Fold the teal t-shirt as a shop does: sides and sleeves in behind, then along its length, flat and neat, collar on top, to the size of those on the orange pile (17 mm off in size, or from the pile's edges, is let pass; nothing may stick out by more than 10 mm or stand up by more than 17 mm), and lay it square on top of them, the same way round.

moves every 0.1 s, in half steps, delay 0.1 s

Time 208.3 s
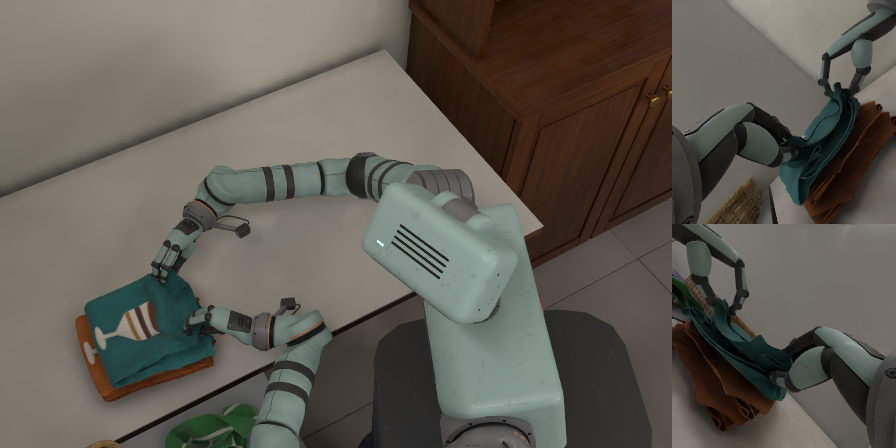C553 R422811454461567437464426443013t513528604i517554604m504553604e516805511 L438810426424564507564577494010t513472604i518449605m503450605e479787348

R502494494502500499500t500494501i500502502m500504501 L499492498501500498500t500504500i500497500m500497500
Rt500491501i500507501m500508501 L501494498t500508500i500492500m500492500
R502496499t500497500i500502500m500503500 L501496498499500498500t500503500i500497500m500497500
R506496502502500501500t500493500i500506500m500507500 L504496499499502498500t500507500i500493500m500493500
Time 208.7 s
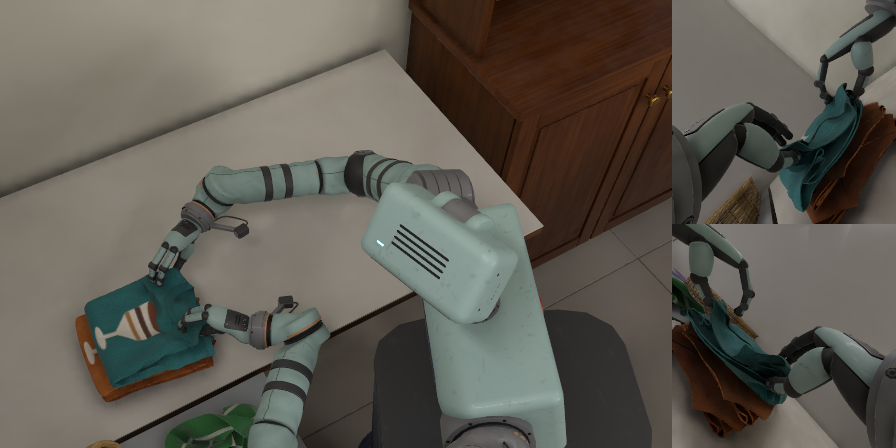C553 R422811453461568438464427442029t513519605i518561606m504560605e516804511 L438809426425565507565576494023t513478604i518443605m503443605e479787348

R510498503502500499500t500499500i500501500m500501500 L510496501501502498500t500503500i500498500m500497500
R513498504502500499500t500494500i500505500m500505500 L514496502501504498500t500507500i500494500m500494500
R515496507t500498500i500502500m500502500 L518496503501506498500t500503500i500498500m500498500
R517496507t500496500i500504500m500504500 L520496504499506498500t500504500i500496500m500497500
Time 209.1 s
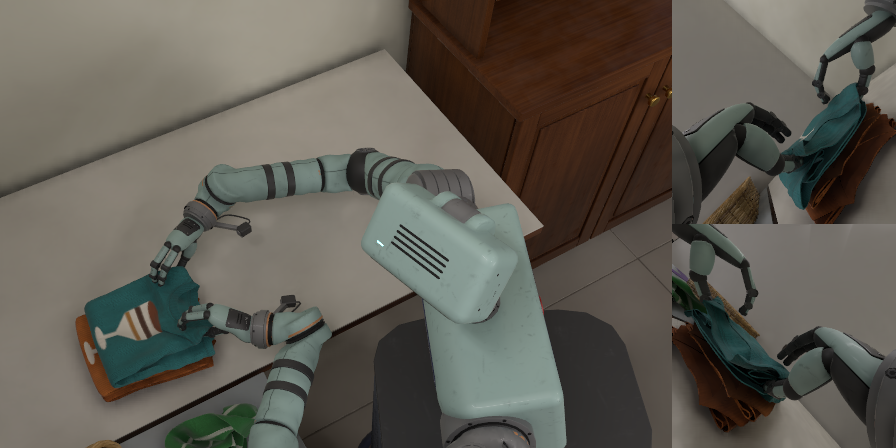C553 R424811454462569439463428441038t513514605i518565605m504564605e518803513 L440809427426567509566574492034t513484604i518438605m503437605e479787348

R519498508502500499500 L520498504499506498500m500498500
R520498510 L522498503501506498500
R522498511502500499500 L522496503501506496500m500498500e497494497
R520496510502500499500 L522496504499508496500t500501500
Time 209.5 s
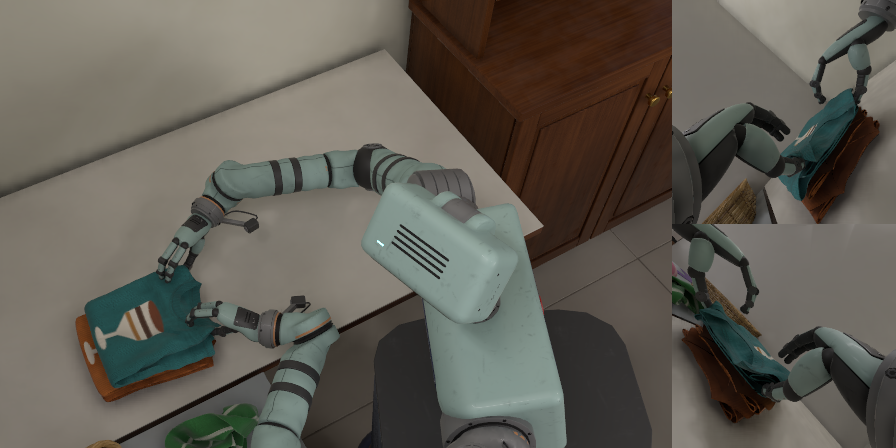C553 R428811457462570440463429440043t512512605i518567605m504567605e522803515 L444809428428568512568573489038t513486604i518435605m503435605e479787347

R520496510502500499500 L520496504499506496500i500499500
R518496510502500499500 L520496502499506496500t500501500
R518496510505500497500 L521496500499506496500t500502500m500499500
R517496513506500495500 L521496500500506494500
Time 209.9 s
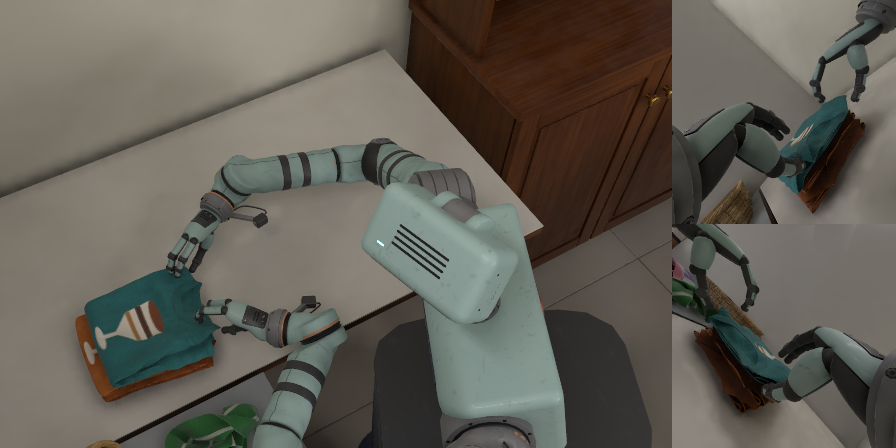C553 R432811460463573442461431438043t512512605i518567605m504567605e525801518 L449809429432571515570570485041t513487604i518434605m503434605e479787346

R516496515506500495500 L519494499498504493500
R512494510505498497500 L515494500497504495500
R507494506504500499500 L509494498499502496500
R502486507505502497500 L506488493500502494500e493486494
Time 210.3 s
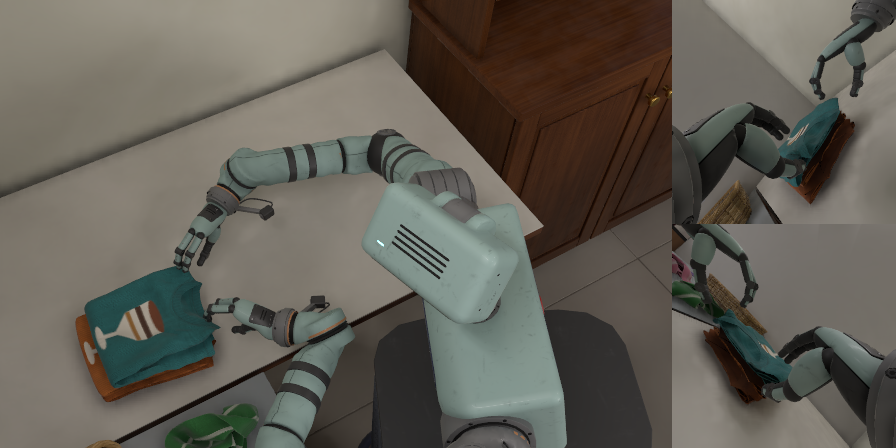C553 R434811462465575444460434436043t512512605i518567605m504567605e527798520 L452809430435574516572567482042t513488604i518434605m503433605e479787346

R499474510511504493500t500501500i500499500m500499500 L505480489497506489500t500499500
R495458515516508488500 L509468484495510482500m500501500
R497448518521510485500 L513458479492514477500m501500500
R497446516523510486500t500505500i500497500m500499500 L513456477491514474500t500495500i500503500m500501500
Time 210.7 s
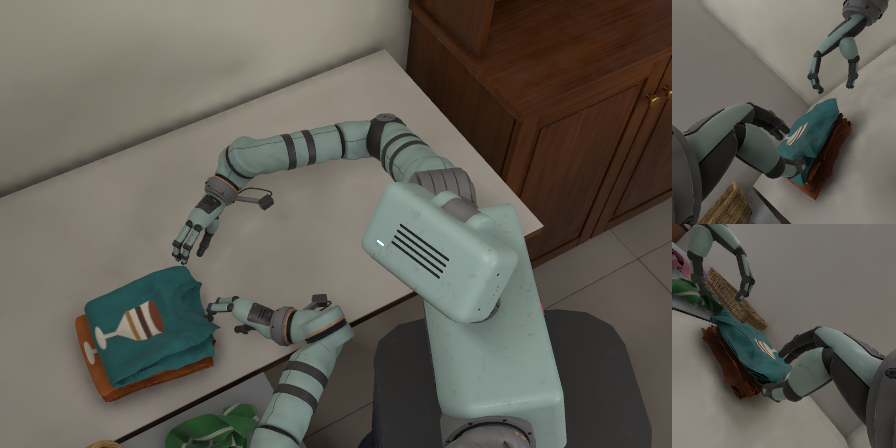C553 R433805466468582453453443432042t512512605i518567605m504567605e525784526 L453804427445581518578558476041t513488604i518434605m503434605e476781340

R495450509521510485500t500502500m500498500 L509460478491514474500t500498500i500502500m500502500e485452468
R487458502519510485500t500504500 L499464477490514476500t500496500i500502500
R479464494519508485500t500501500i500498500m500498500 L489466476490514478500t500499500m500502500
R464466489517508484500t500503500i500498500 L477468472490514478500t500498500m500501500
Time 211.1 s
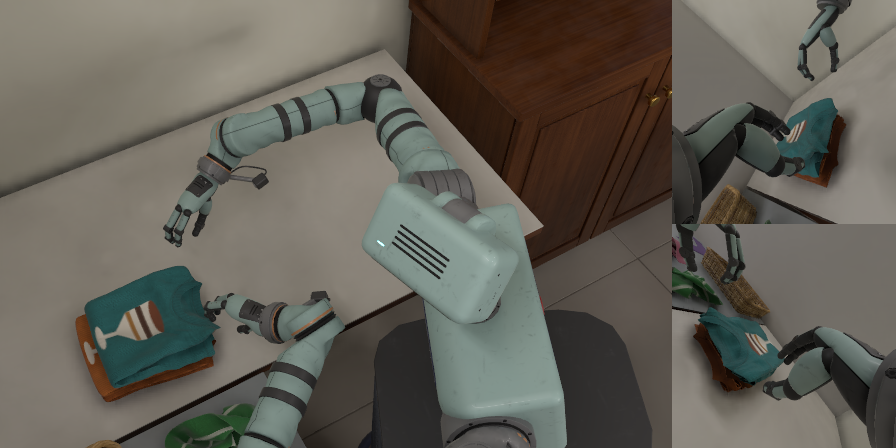C553 R430795468477593471441463428036t513516605i518564605m504565605e519765529 L454796422465592516584539462036t513484604i518436605m503436605e473771333

R448468484517508484500t500507499i500495499m500497499 L469470470488514478500t500494500i500504500m500502500
R439470482517508486500t500501500i500499500m500499500 L462470468488516478500t500501500i500500501m500501500
R437470479516508488500t500504500i500497500m500498500 L457470468489514480500t500497500i500502500m500502500
R439472480516508488500t500499500i500499500 L461472471491512483500t500499500i500501500
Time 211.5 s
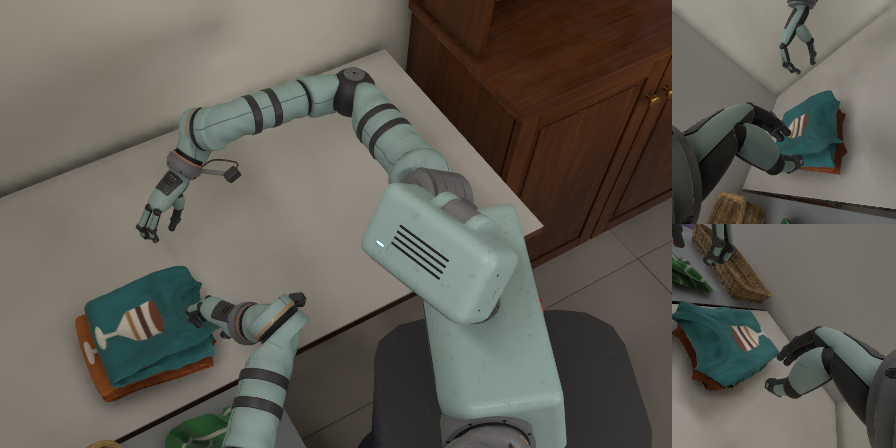C553 R419791466486597483434477428030t513519604i518561605m504563605e502762522 L447791416480597511584522451032t513482604i518438605m503437605e473761324

R445476481514506489500t500501500 L466478475492510485500t500499500m500501500
R458484485508504494500t500506499i500496500m500498500 L474484482495508490500t500495500i500504500m500502500
R474490488505502497500t501500500i500501500m499500500 L485488487497506495500t500501500i499500500m500501500
R490492493t500504500i500497500m500498500 L493492494t500496500i500502500m500502500
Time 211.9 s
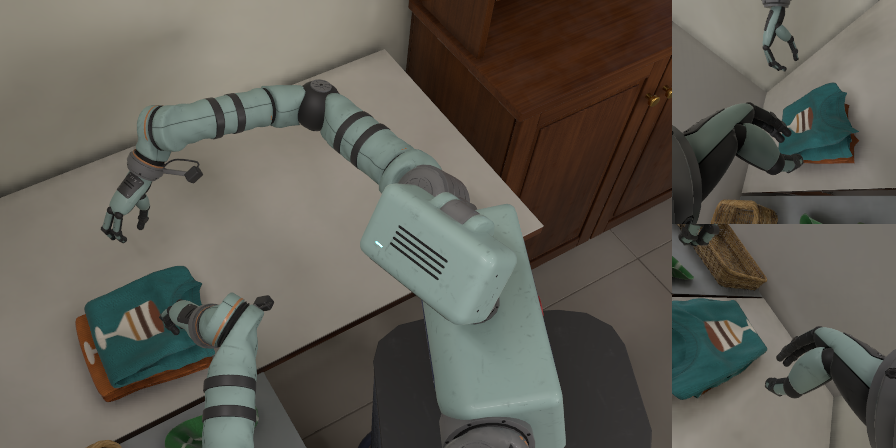C553 R408787463493599492430489430024t513523604i518558605m504561605e491761514 L440787411491599506582511443027t513479604i518441605m503439605e473758322

R499494498502500501500t500497500i500501500m500498500 L501496496500500500500t500501500
Lt500497500i500502500
L502496499t500502500i500500501m500501500
L501498498i500499500
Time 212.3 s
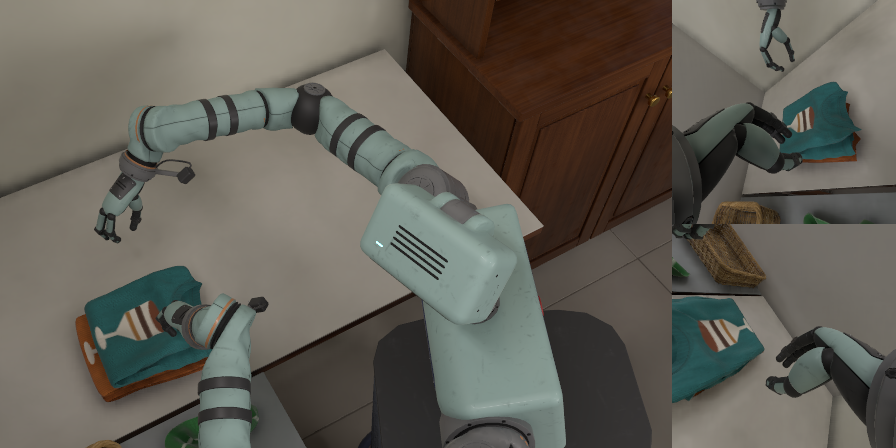C553 R407787463493599493430490429026t513520604i518559605m504559605e490761513 L440787411491599506582511443025t513478604i518442605m503440605e473758322

L502502499501500502500
L502506499503500505500t500503500i500498499m500498500
L502514501504502507500i500498500
L503520503507502511500t500503500i500497500m500497500
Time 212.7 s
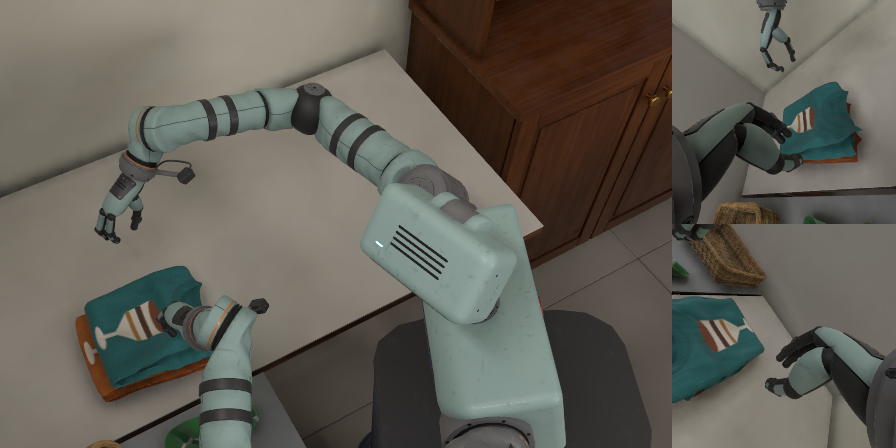C553 R407787462493599492430489429027t513520604i518559605m504559605e490761513 L439788411489599508581514443029t513481604i518440605m503440605e474761321

L503526503511502514500t500503500i500497500
L503530505512502516500t500503500i500497500m500497500
L503534505514502517500t500504500i500497500m500497500
L505538506515502519500
